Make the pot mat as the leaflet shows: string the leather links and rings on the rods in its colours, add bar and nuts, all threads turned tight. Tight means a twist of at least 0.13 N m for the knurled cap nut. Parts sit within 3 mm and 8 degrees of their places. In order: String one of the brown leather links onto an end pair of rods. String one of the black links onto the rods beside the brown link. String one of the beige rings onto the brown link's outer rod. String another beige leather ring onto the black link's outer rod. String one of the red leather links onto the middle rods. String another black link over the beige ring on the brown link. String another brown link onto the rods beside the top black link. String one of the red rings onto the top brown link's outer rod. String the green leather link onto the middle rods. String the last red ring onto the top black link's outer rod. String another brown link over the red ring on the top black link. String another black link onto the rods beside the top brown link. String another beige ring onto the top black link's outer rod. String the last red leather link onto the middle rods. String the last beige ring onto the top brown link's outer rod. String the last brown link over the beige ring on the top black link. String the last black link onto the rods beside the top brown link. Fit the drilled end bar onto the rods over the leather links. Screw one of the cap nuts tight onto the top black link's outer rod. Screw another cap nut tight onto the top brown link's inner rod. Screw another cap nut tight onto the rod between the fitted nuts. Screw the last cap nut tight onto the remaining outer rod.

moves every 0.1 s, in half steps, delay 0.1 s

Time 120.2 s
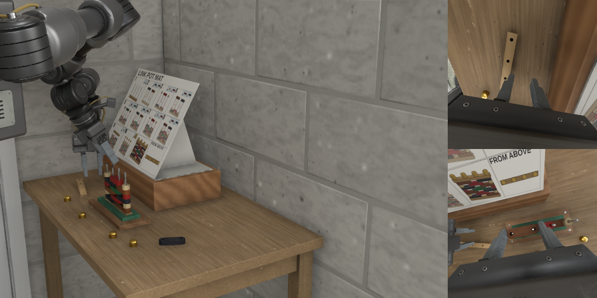C515 R419608625540588525554500416063e433507590 L395633668500600500594500533034e343535652

R500504500
hold
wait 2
R500506500
R500514500
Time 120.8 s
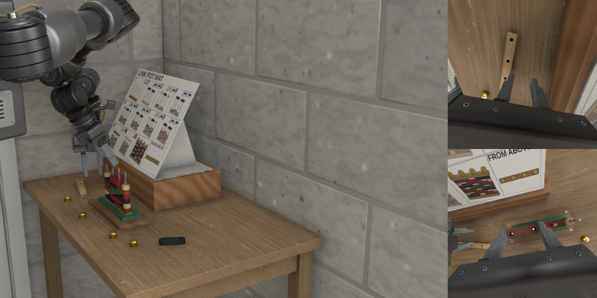C515 R419609625540588525554500416063e433508591 L395633668500600500594500533034e343535652

R500526498
R500532498
R500528500
R500520500500500502512
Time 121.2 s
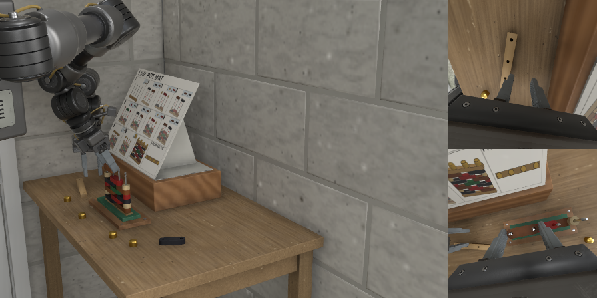C515 R420615625540588525554500416063e433513591 L395633668500600500594500533034e343535652

R500510500
R500504500500500500500
hold
hold
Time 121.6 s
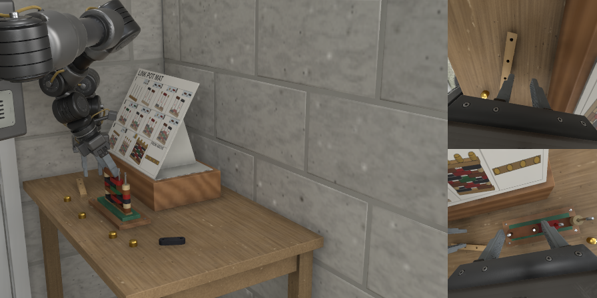C515 R420616625540588525554500416075e433514591 L395633668500600500594500533034e343535652

hold
R490490486
R481482470
R484482438500492500500
R499490413500484500503
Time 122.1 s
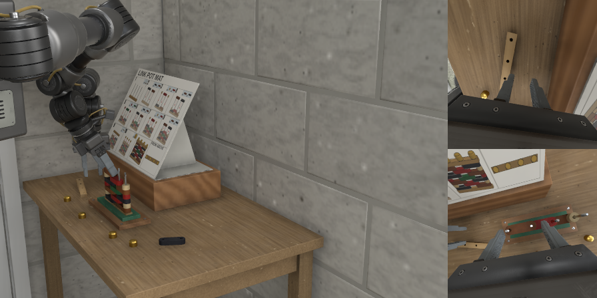C515 R417614621539588525554500416075e433512591 L395633668500600500594500533034e343535652

R524504397500474500500
R546518398500466500500e554506483
R561528405498460500500
R566530412498456500500
